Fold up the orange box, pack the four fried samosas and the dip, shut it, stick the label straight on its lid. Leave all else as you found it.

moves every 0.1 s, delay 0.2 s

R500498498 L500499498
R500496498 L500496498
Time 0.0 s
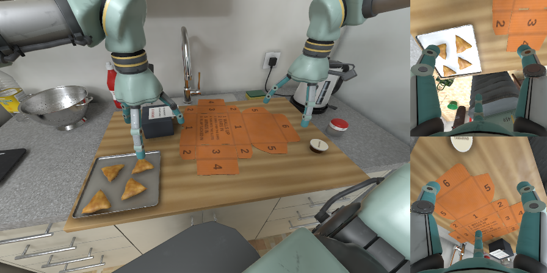C542 R565568361500600500413500451142t500418647i571541647m429541647e596492299 L463566331500600500587500549142t500582647i571459647m429459647e413514281 E471542

R500489498e499492503 L500489498e502492501
R499480498e498483503 L499480498e502483501
R499471499e498475503 L499471498e502475501
R499469498e498473503 L499470498e503473501
R500469498e498474503 L500470498e503473501
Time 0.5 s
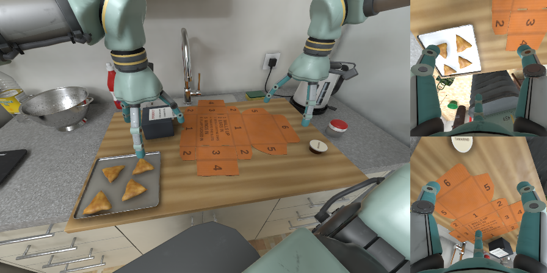C542 R565567360500600500413500451142t500418647i571541647m429541647e596491298 L463565331500600500587500549142t500582647i571459647m429459647e414513281 E471542

R500472498e498475503 L500473498e503475501
R500478499e499478504 L500478499e501479502
R500487499e500484506 L500487499e500486503
hold
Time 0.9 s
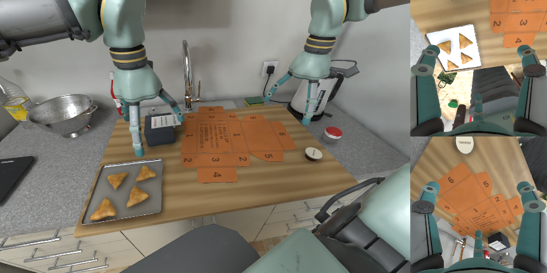C542 R565566361500600500413500451142t500418647i571541647m429541647e596491298 L463564331500600500587500549142t500582647i571459647m429459647e414512281 E471542

R499499498 L499499498
hold
hold
hold
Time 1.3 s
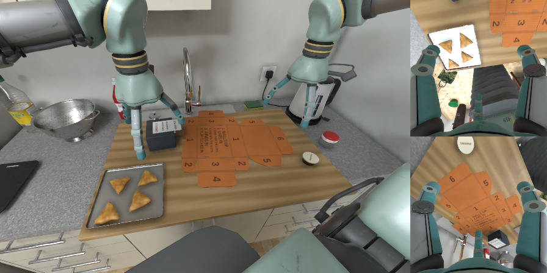C542 R565568361500600500413500451142t500418647i571541647m429541647e596492299 L463566331500600500587500549142t500582647i571459647m429459647e413514281 E471542

hold
E486493
E459479
E425462
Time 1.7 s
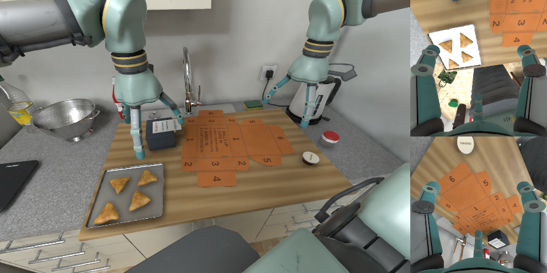C542 R565568361500600500413500451142t500418647i571541647m429541647e596492299 L463566331500600500587500549142t500582647i571459647m429459647e413514281 E471542

R500498498 E396447
E381439
E382439
E401449
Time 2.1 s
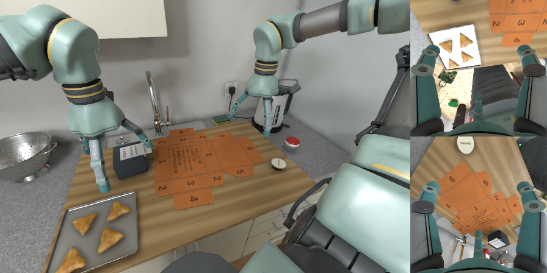C535 R530570372500600500428500431142t500418647i571541647m429541647e576494320 L439568318500600500572500569142t500582647i571459647m429459647e403516257 E456534

E435467
hold
hold
hold
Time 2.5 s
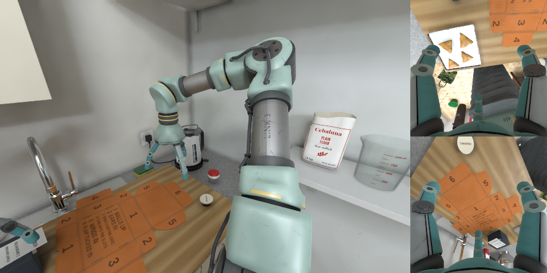C521 R465576371500600500464500407142t500418647i571541647m429541647e529499344 L406573283500600500536500593142t500582647i571459647m429459647e400521213 E431521

hold
hold
hold
Rt500502500i498499500m502499500 L492504481503506501500t500497500i498501500m502501500
Rt500511500i491495500m509495500 L481510463507513502500t500489500i490506500m510506500
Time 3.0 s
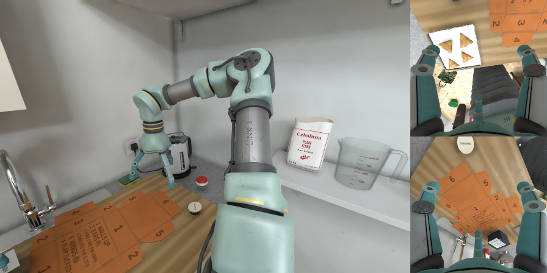C520 R459576370500600500469500405142t500418647i571541647m429541647e523500345 L403574279500600500531500595142t500582647i571459647m429459647e401522209 E428520

Rt500512500i490494500m510494500 L471516446510519503500t500488500i490506500m510506500
Rt500511500i491495500m509495500 L467518438511522503500t500490500i490506500m510506500
Rt500507499i491495499m509495499 L466519436511523503500t500493500i491505500m509505500
Rt500506500i491495500m509495500 L467519437511523503500t500494500i490506500m510505500
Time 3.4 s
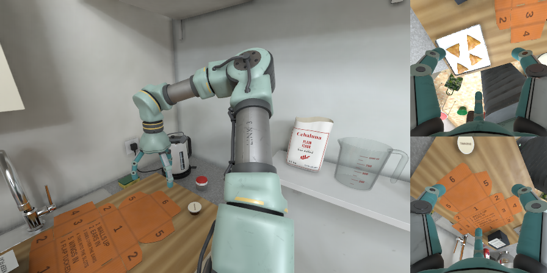C520 R459576369500600500469500405126t500429647i562536647m438536647e523500344 L396578266498600509547493588126t500571647i562465647m438465647e394525194 E428520

Rt500505500i491495500m509495500 L467519438511523503500t500495500i490505500m510505500
Rt500506500i490494500m510494500 L467519438511523503500t500494500i491505500m509506500
Rt500507500i490494500m510494500 L466519437511523503500t500493500i490506500m510506500
Rt500508500i490494500m510494500 L466519437511522504500t500492500i490506500m510506500
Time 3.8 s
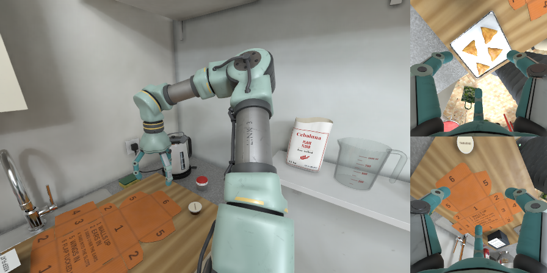C520 R459576370500600500469500405106t500436647i552530647m448530647e524500345 L383585245499597523571484569104t500564647i551471647m449470647e390535165 E428520

Rt500508500i490494500m510494500 L468518440510521503500t500492500i490506500m510506500
Rt500508500i490494500m510494500 L470516446509520503500t500492500i490506500m510506500
Rt500508500i490494500m510494500 L476513456508517503500t500492500i490506500m510506500
Rt500508500i489494500m511494500 L482510466506513503500t500492500i489506500m511506500
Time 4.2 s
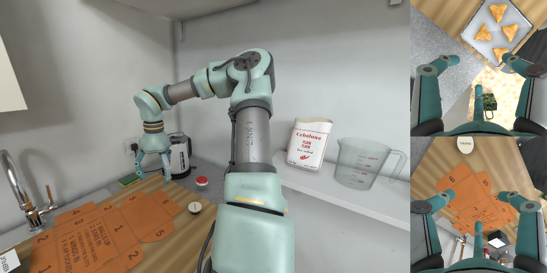C520 R459576370500600500469500405082t500446647i540523647m460523647e524500346 L371592223504593536587479545081t500554647i540477647m460477647e394546139 E428520

Rt500511500i489494500m511494500 L490505480503508502500t500489500i491505500m509505500
Rt500512500i489494500m511494500 L496502491t500488500i495503500m505503500
Rt500512500i489494500m511494500 L500499498500501500500t500488500i497502500m503502500
Rt500512500i489493500m511493500 L501499500t500494499i498501499m502501499
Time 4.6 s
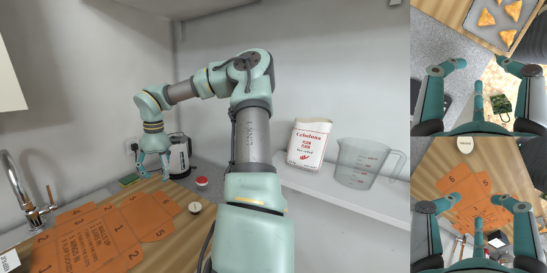C520 R459576370500600500469500405056t500457647i528516647m472516647e523500346 L364596212507591542593479529056t500543647i528484647m472484647e399552129 E428520

Rt500513500i489493500m511493500 Lt500493498i489506496m511506496
Rt500513500i495497500m505497500 Lt500496500i499500500m501500500
Rt500513499i495497499m505497499 Lt500494499i493504498m507504498
Rt500510500i498499499m502499499 L502498499t500485495i485509493m515509493
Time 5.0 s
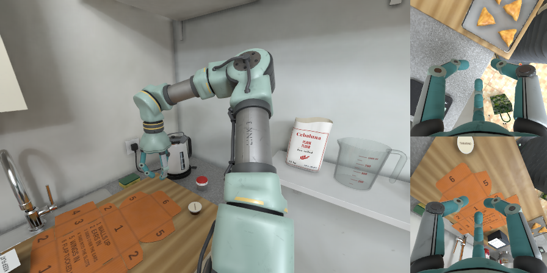C520 R459576370500600500469500405027t500472647i516509647m484509647e523500346 L364596212507591542593479529040t500533646i522487645m478487645e399552129 E428520

R502497498t500507497i487493494m513493494 L502497499t500499500i504498501m496498501
Rt500504500i499499500m501499500
Rt500507497i491495496m509495496
Rt500498501i504503502m496503502
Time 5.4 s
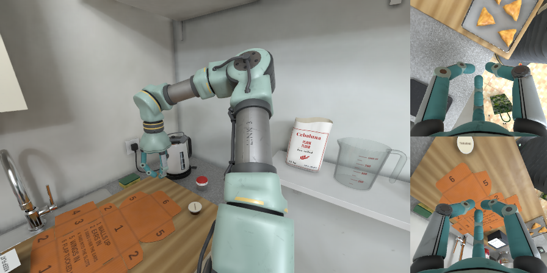C520 R459576370500600500469500405008t500484645i509505645m491505645e524500346 L364596212507591542593479529026t500525644i517490644m483490644e399552129 E428520

Rt500501499i498499499m502499499 Lt500501501
Rt500498502i505503502m495503502
hold
R502499500500499501500
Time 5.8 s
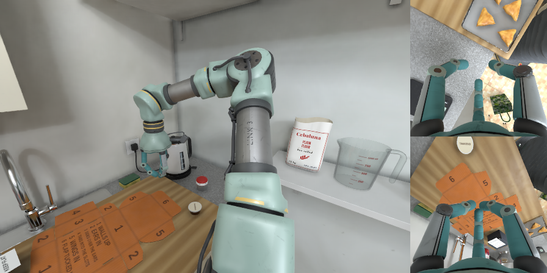C520 R459576370500600500469500405006t500486645i508505645m492505645e524500345 L364596212507591542593479529043t500530646i526485646m474485646e399552129 E428520

R504501501499498502500i502501501m498501501
R506503503499497503500
R508506505498495504500
R510508507497493505500
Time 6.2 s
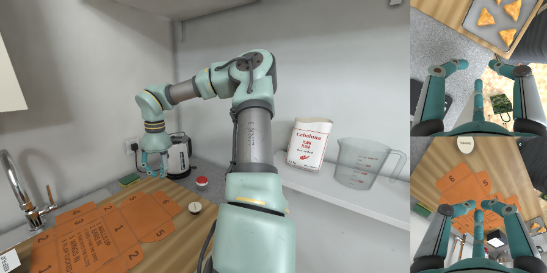C520 R460576370499600499470499405012t500486647i512507646m488507646e525500346 L364596212507591542593479529044t500530647i526485646m474485646e399552129 E428520

R511511507496491507500
R511515507495489509500
R509519506495487510500
R507523504495485511500e523538518
